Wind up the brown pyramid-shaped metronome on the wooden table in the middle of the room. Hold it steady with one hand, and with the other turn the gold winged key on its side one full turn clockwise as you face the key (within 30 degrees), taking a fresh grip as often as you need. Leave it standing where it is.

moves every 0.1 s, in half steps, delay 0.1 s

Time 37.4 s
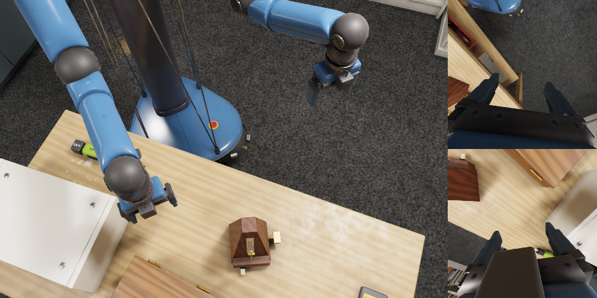C565 R442718311500600500408500461094e404666381 L555708383500600500592500539094e505674440

hold
R504492499499498498500 L498498491498494501500
R509478496497494495500 L496498478495482505500
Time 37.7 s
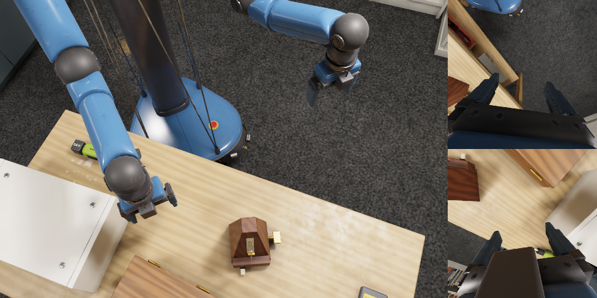C565 R442718311500600500408500461094e404666381 L554708383500600500592500539094e505674440

R516462494495488495500 L493496463491468510500
R523448492494482492500 L490494452490456516500
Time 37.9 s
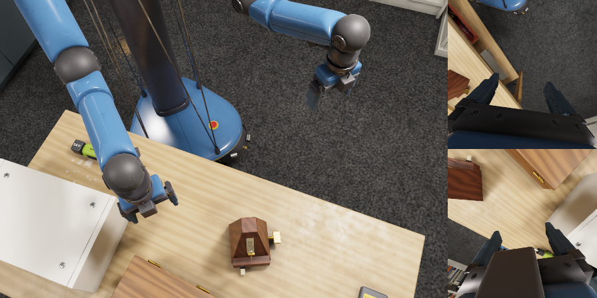C565 R443715311502600499409502458094e404666381 L554708380498600497588503547094e505674440

R529436491494478490500 L487488441489448520500
R534428490493476488470 L485484432487442524460
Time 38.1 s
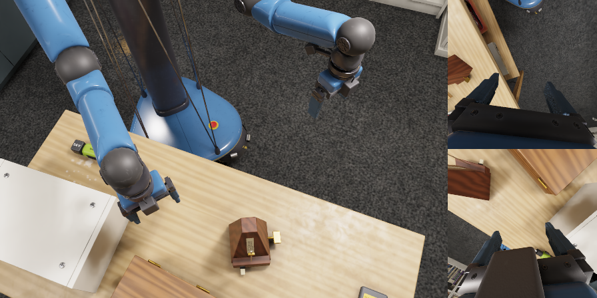C565 R446709310506600497413503451094e405665381 L553707374492599492578511562094e507672437

R534424490493476486500 L484480429490438528460
R534424490493476486500 L481478433494436531460
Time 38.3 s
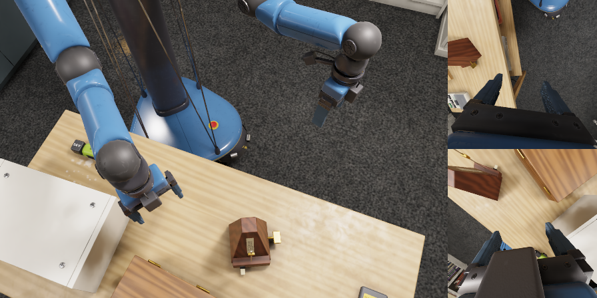C565 R450701309511599495418506443094e406664380 L551705366485598485560521577073e509670434

R534424490491476487500 L480474437496438532462
R534424490491474487500 L480472437497440534500
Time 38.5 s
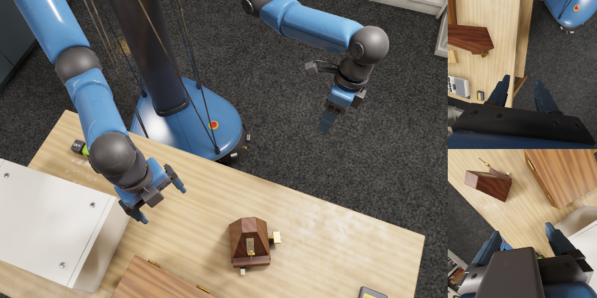C565 R454692308517598493424508436094e407662378 L549703359477595479537528589044e512667431

R536422491492474485500 L479468439500440537500
R536424491492476485500 L481464441504442540500
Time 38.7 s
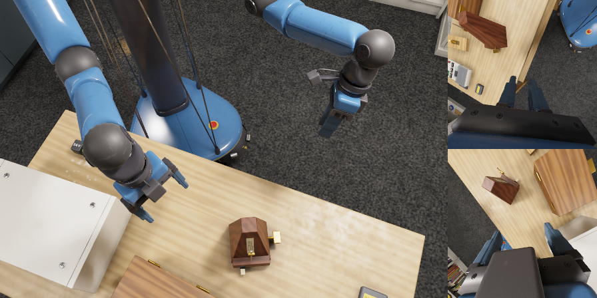C565 R458684306522597491431510428083e408660376 L547699352470591473512532594027e514665428

R534424490493476488500 L480462445506444541500
R534422490493476488500 L479460447509446544500
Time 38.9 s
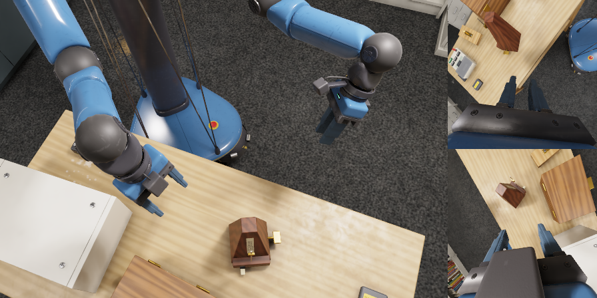C565 R462675305528595491439511422064e410657374 L544695345463587467486530594027e516662426

R536422491492476485500 L479458447511446544500
R535422493492474485500 L480454449513448545500
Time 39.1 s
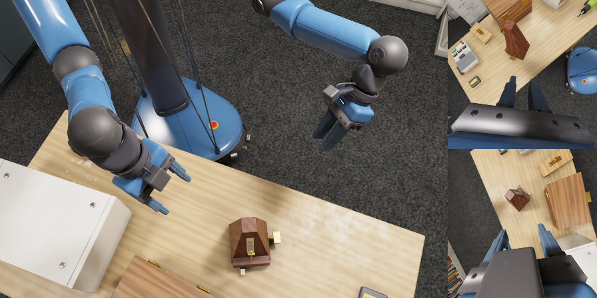C565 R465667304534594491447511416064e411653370 L542691339456581462463522590027e517659423

R533422492492474485500 L479452453516452548500
R533422492492476485500 L479450453518454550500
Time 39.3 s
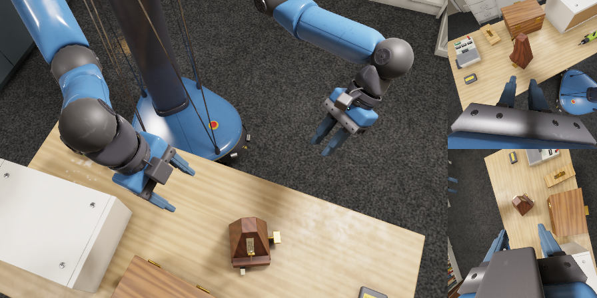C565 R469658303540591492456511411064e413650368 L540686334450575457443509582027e519656421

R533424492493476488500 L483448456520456551500
R533424492493474488500 L484446459521458551500
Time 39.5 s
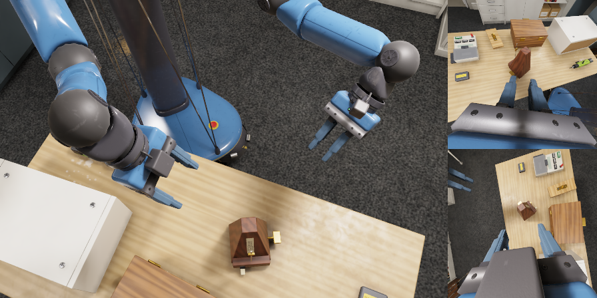C565 R473650303545589493465510407064e414645365 L538680329444568453430491571027e521653418

R535422493492474485500 L486444459523460552500
R533422492492476485500 L486442461525462552500
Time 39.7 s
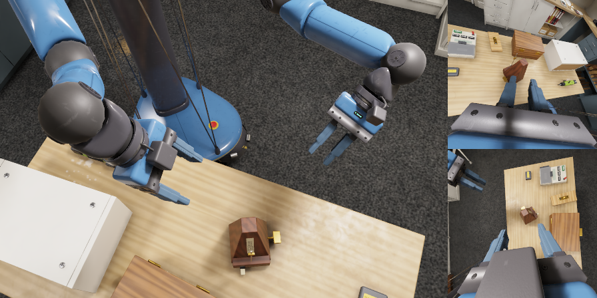C565 R477641302550586495475509404064e416640361 L536675324439561450424471558027e522650416

R533422492492476485500 L487440463527464555500
R533420492492476485500 L488440466529466555500
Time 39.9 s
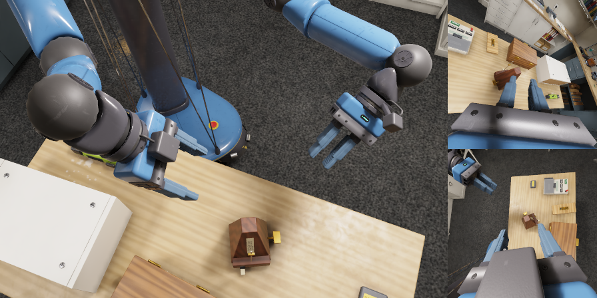C565 R481633301555583497485507401064e417634359 L535668320434553446425450543027e523647414

R531426494493478488500 L489444470527470553500
R526434495492480490500 L493448473525476546500
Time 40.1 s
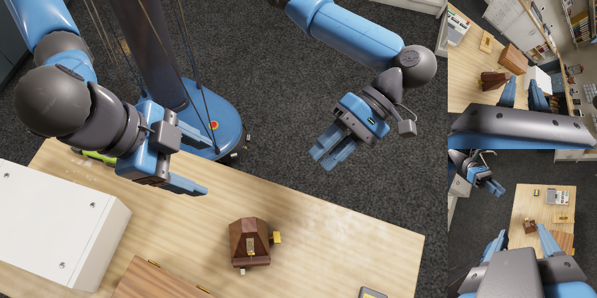C565 R484624300560580500494504400064e419628356 L533661316431545443433431527027e524643412

R521448497494484490500 L495458480519482536500
R515462498496488493500 L496468484514488526500
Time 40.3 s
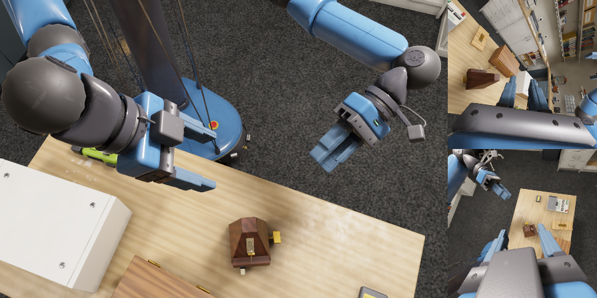C565 R487617299562578502502502400064e420621354 L533656313429539441443419516027e525641411

R509478498497494495500 L498482493508494517500
R502490501499498498500 L499492498504498507500
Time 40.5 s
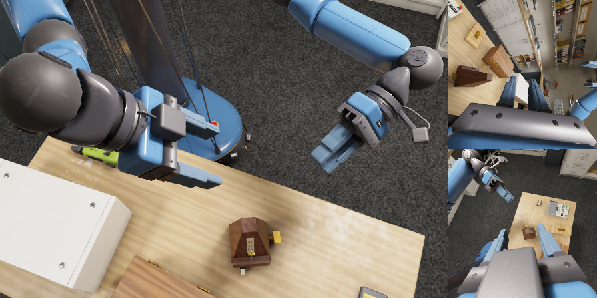C565 R489614299564577504506500400064e420618353 L532653312428535440450414510027e526640410

R499498502
hold
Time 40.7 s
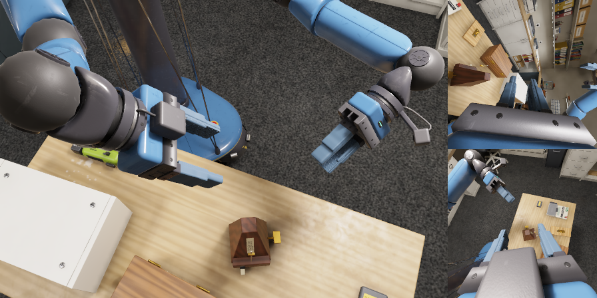C565 R489613299564576504506500400064e420617353 L532653311427534440452413508027e526639409

hold
R500502500 L499502502
R500506500e500504500 L499506502e499508502
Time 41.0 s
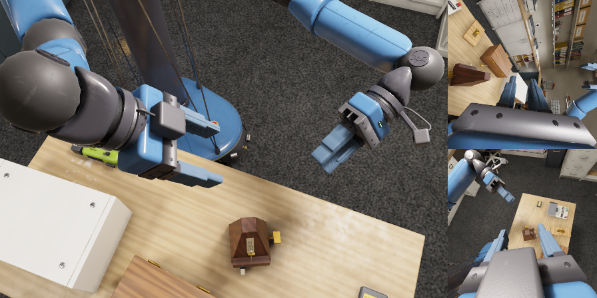C565 R489614299564576504506500400064e420617353 L532653311427534441452413508027e526639409

R500512500e500512500 L500512500e500516500
R499520502e500520500 L500518500e500522500
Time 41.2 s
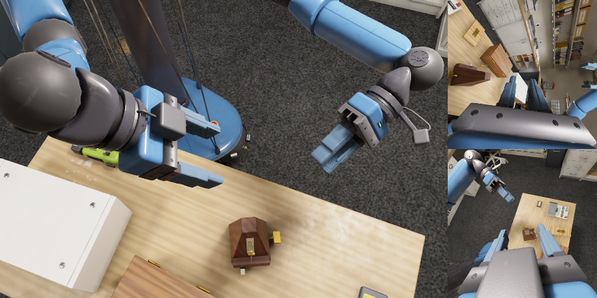C565 R489614299564576504506500400064e420617353 L532654312427534440452413509027e526639409

R500526500e500526500 L500524500e500528500
R500532500e500530500 L500532500e500534500
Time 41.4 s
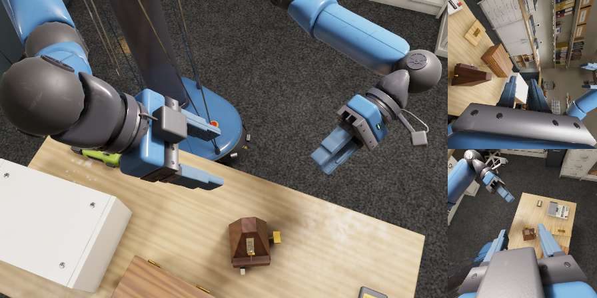C565 R489617299564576504506500400064e420620353 L532656312427534440452413509027e526642409

R500538500e500538500 L500538500e500540500
R499542502e500542500 L500542500e500544500
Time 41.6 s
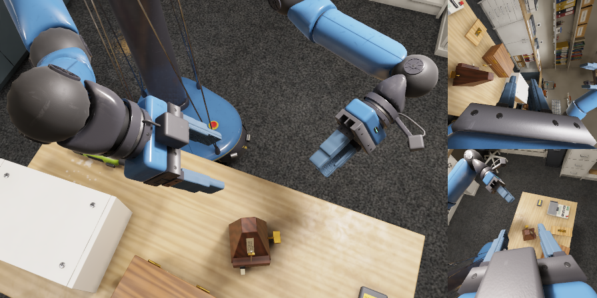C565 R489620299564576504506500400064e420623353 L532660312427534440452413508027e526645409

R499548502e500546500 L500548500e499546502
R499552502e499550502 L500554500e499546502
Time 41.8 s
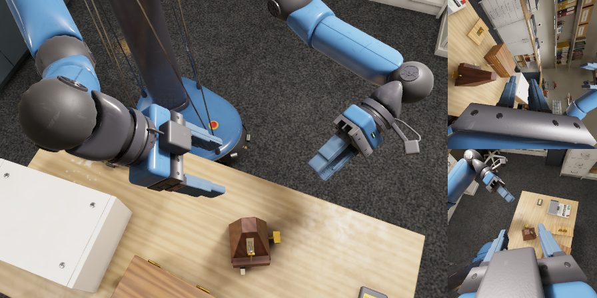C565 R489625299564576504506500400064e420628353 L532665311427534440452413509027e526650409

R500552500e499550502 L499554502e499546502
R500546500e500544500 L499544502e499544502
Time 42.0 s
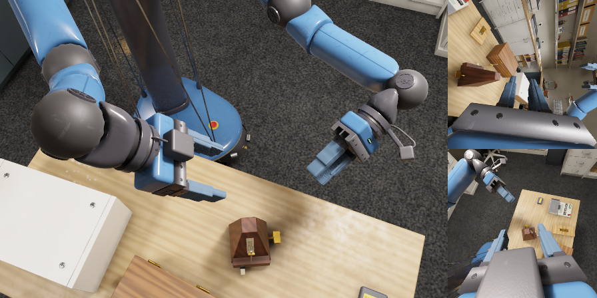C565 R489631299564576504506500400064e420634353 L532671311427534440452413509027e526655409

R498540499e500540500 L500538500e500542500
R498542501e500542500 L500542500e500542500
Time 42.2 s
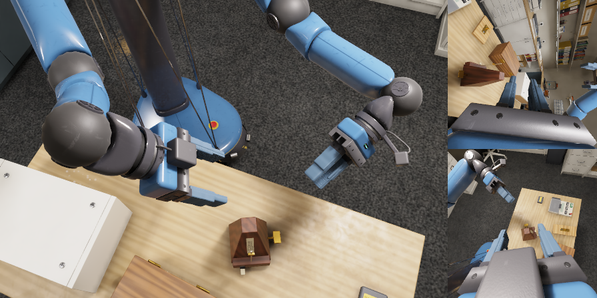C565 R489636299564576504506500400064e420639353 L532676312427534441452413508027e526660410

R499542502e500542500 L500544500e500544500
R499542502e500542500 L500542500e499544502
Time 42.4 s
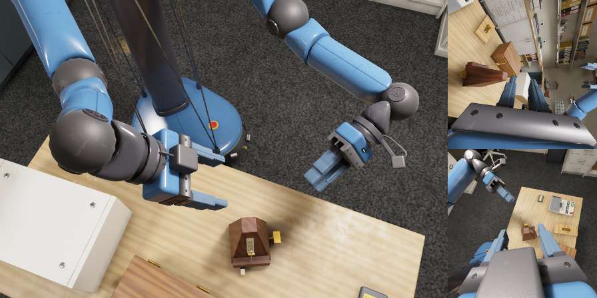C565 R489641299564576504506500400064e420644353 L532681312427534440452413509027e526665409

R500542500e500542500 L500542500e499544502
R500540500e500540500 L499540502e499544502
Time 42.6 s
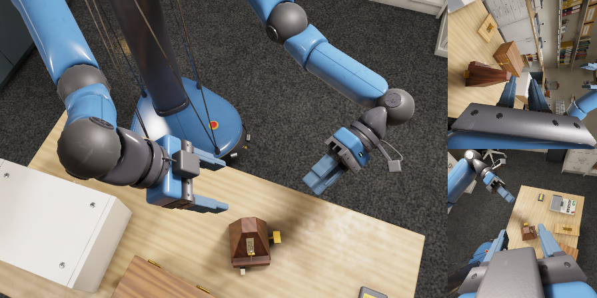C565 R489646299564576504506500400064e420649353 L532686311427534440452413509027e526670409

R500542500e500540500 L499540502e499544502
R499540502e500540500 L500538500e500542500
